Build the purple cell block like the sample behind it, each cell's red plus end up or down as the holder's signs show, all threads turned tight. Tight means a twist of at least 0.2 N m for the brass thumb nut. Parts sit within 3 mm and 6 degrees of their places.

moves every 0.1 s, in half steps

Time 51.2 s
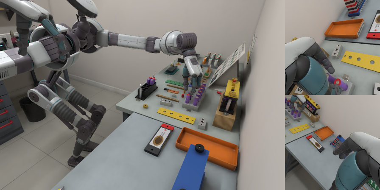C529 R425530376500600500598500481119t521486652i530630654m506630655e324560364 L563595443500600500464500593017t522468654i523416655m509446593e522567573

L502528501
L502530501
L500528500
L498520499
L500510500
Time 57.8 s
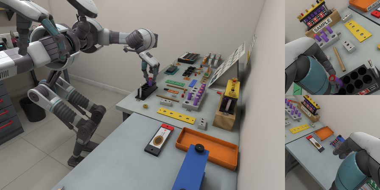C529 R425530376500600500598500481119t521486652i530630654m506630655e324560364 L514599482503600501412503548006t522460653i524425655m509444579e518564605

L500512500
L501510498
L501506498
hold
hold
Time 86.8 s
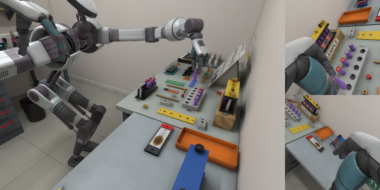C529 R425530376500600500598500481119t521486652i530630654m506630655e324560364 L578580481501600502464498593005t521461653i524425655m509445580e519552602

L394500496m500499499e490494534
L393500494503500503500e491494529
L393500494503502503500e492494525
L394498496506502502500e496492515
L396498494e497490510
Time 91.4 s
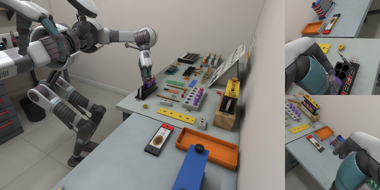C529 R425530376500600500598500481119t521486652i530630654m506630655e324560364 L505599480501600500467500594006t522460653i524425655m509444579e514560617

L500510500
L500510500
L498508499
hold
hold
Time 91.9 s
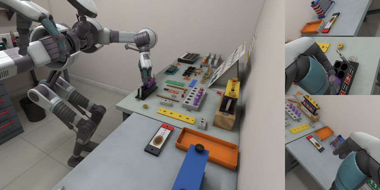C529 R425530376500600500598500481119t521486652i530630654m506630655e324560364 L505601480501600500467500594006t522460653i524425655m509444579e514561617

hold
Lt501491498i501508498
Lt500498500i500502500
Lt500501500i500499500
hold
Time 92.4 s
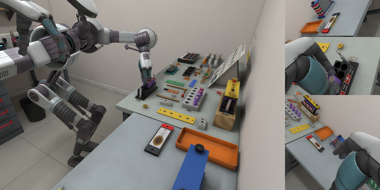C529 R425530376500600500598500481119t521486652i530630654m506630655e324560364 L505601480501600501467500594008t521462653i524424655m509444579e514561617

Lt501500500i500499500
Lt501500500i500499500
Lt501503500i500496500
Lt500504499
Lt500503500
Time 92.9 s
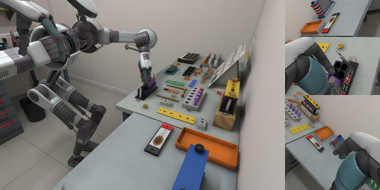C529 R425530376500600500598500481119t521486652i530630654m506630655e324560364 L505601480501600501467500594013t522465653i524420655m509444579e514561617

Lt500501500i500498500m500501503
L502496501t500499501m500501508
L502486501i499499500m500502509
L503470500t500502500i499497500m500500509e503476497
L510446498m500500503e504464495
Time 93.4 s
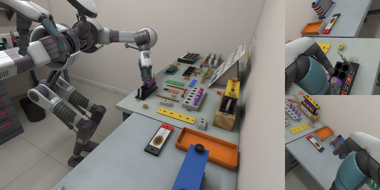C529 R425530376500600500598500481119t521486652i530630654m506630655e324560364 L506597480501600501467500594014t522466653i523418655m509446589e514559617

L529438493m500500503e505466491
L563458487m500500503e505480491
L592488483500498500500e506496487
L606502479e507504482
L606508479e509508474
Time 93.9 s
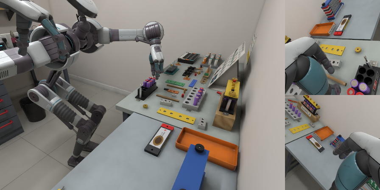C529 R425530376500600500598500481119t521486652i530630654m506630655e324560364 L524589476501600501467500594017t522468653i523416655m509446593e516555613

L605510480500498500500e509510474
L605510480e510510469
L605508480498498499500e511506465
L605510480e512506461
L605510480e512506458
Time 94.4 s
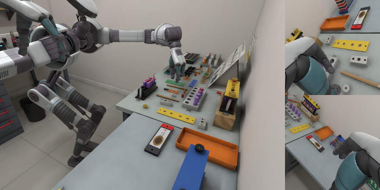C529 R425530376500600500598500481119t521486652i530630654m506630655e324560364 L552591471499600501465499594017t522468653i523416655m509446593e519557604

L606508479498498499500e511506452
L603508479e511504449
L600510479e512504442
L593510481500498497500e510502444
L581508484e508500450
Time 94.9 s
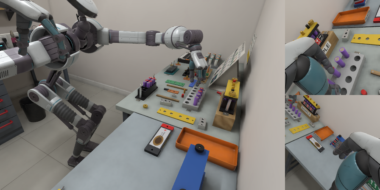C529 R425530376500600500598500481119t521486652i530630654m506630655e324560364 L579594466499600500465499594017t522468653i523416655m509446593e522558590

L556504489
L534502494
hold
L503502500
hold
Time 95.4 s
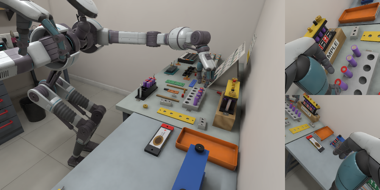C529 R425530376500600500598500481119t521486652i530630654m506630655e324560364 L588595464500600500464500593017t522468653i523416655m509446593e522558584

hold
L500508500
L500518500
L500528500
L500532500
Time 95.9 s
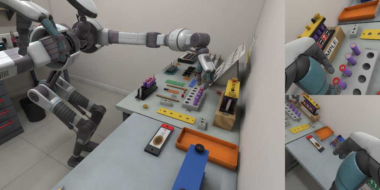C529 R425530376500600500598500481119t521486652i530630654m506630655e324560364 L588598464500600500464500593017t522468653i523416655m509446593e522560584

L500528500
L498520499
L498510499
L500504500
hold
Lt500497500i501505500
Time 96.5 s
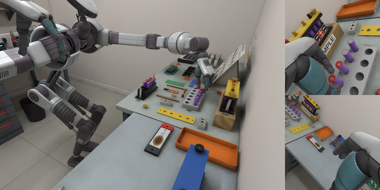C529 R425530376500600500598500481119t521486652i530630654m506630655e324560364 L588603464500600500464500593017t522468653i523416655m509446593e522563584

Lt500493500i501506500
Lt500490500i501506500
Lt499496500i500506500
Lt499497500i500505500
Lt500497499i500505498m500500499
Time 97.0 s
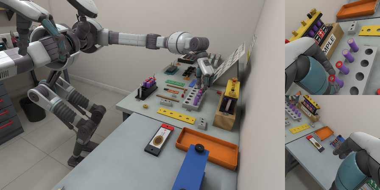C529 R425530376500600500598500481119t521486652i530630654m506630655e324560364 L588603464500600500464500593007t521461653i523423656m509446593e522563584

Lt501491497i501509497m500500496
Lt502486496i502513496
L500492500i502512496m500500496
L500480500t502486496i502513496m500500496
L500464500i502513496m500500496e501478498
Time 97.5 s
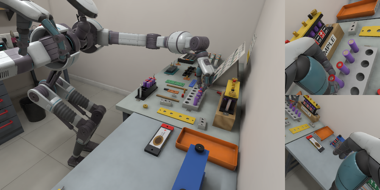C529 R425530376500600500598500481119t521486652i530630654m506630655e324560364 L588601464500600500464500593005t521460653i524425655m509446587e522562584

L498450499m500500496e501468498
L487432500e502462501
L470418501m500500496e501460508
L452428504502492501500e497460526
L437454504503480503500m500500496
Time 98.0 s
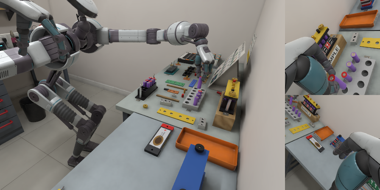C529 R425530376500600500598500481119t521486652i530630654m506630655e324560364 L582584464500600500462500592005t521460653i524424655m509446582e522552587

L421478505503474503500
L407490506504472501500m500499498
L397496508506472502500e493474533
L393498507505474504500e494472526
L393498507505474504500e495474519
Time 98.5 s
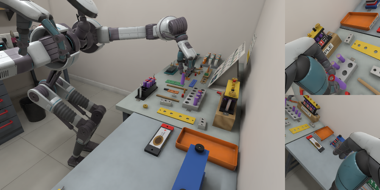C529 R425530376500600500598500481119t521486652i530630654m506630655e324560364 L557580466498600504440496580005t521460653i524424655m509445579e520545596

L396500507505472504500e496474507
L395498504505472504500e499478494
L394498506506474505500e500476490
L394498506506474505500e501472480
L394498506506474502500e502470473
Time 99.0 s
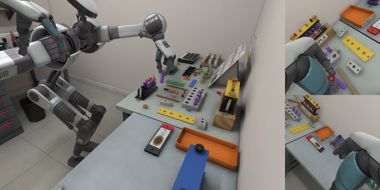C529 R425530376500600500598500481119t521486652i530630654m506630655e324560364 L528580468494600506422492562005t521460653i524424655m509445579e520539596

L404500506506476502500e503474468
L421502505505478504500e503478468
L446516502505484504500
L473536504
L492546504
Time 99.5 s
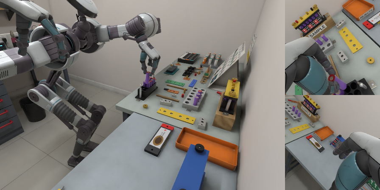C529 R425530376500600500598500481119t521486652i530630654m506630655e324560364 L509584470492599508413489548005t521460653i524424655m509445579e521536590

L500540503
L502524501
hold
L500500500
hold
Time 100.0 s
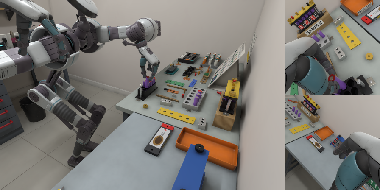C529 R425530376500600500598500481119t521486652i530630654m506630655e324560364 L509589470492599509413489548005t521460653i524424655m509445579e521540590

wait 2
L500500500
L499504502
L499508502501500498500
L499510502
L497508500501500498500
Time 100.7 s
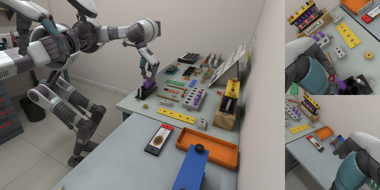C529 R425530376500600500598500481119t521486652i530630654m506630655e324560364 L509591471492599509413489548005t521460653i524424655m509445579e521540590

L498506499
L501504498
L501504498498500499500
hold
L499502502495500496500
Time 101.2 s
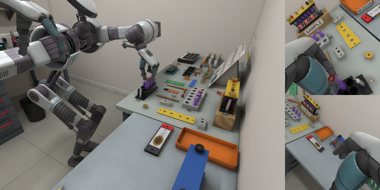C529 R425530376500600500598500481119t521486652i530630654m506630655e324560364 L509592470493599509413490548005t521460653i524424655m509445579e521541590

L496504505494500495500
L494506508494500492500t503486496
L494506508492500491500
L493506505492500494500e497502513
L495506503494500495500
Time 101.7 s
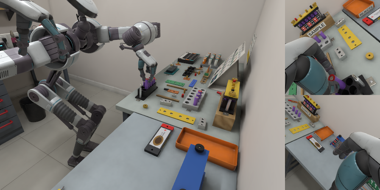C529 R425530376500600500598500481119t521486652i530630654m506630655e324560364 L508594472499600503412498548005t522460653i524424655m509445579e521543594

L499508502
L499512502498500499500
L499510502
L499510502
L500512500
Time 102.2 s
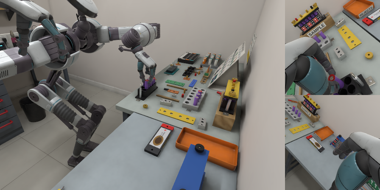C529 R425530376500600500598500481119t521486652i530630654m506630655e324560364 L508596472501600501412501548005t522460653i524424655m509445579e521544595

L500512500
L500510500
L500510500
L501510498
L501510498
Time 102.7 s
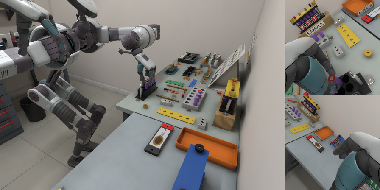C529 R425530376500600500598500481119t521486652i530630654m506630655e324560364 L508599472501600501412501548005t522460653i524424655m509445579e521547594

L500510500
L500510500
L500506500
hold
hold
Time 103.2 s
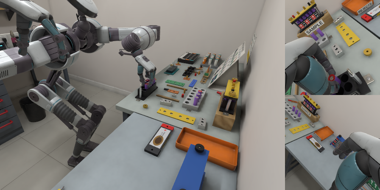C529 R425530376500600500598500481119t521486652i530630654m506630655e324560364 L508601472501600501412501548005t522460653i524424655m509445579e521548594

Lt502493498i501507498
Lt500501500i500501500
Li500499500
hold
Lt500500499i500499500
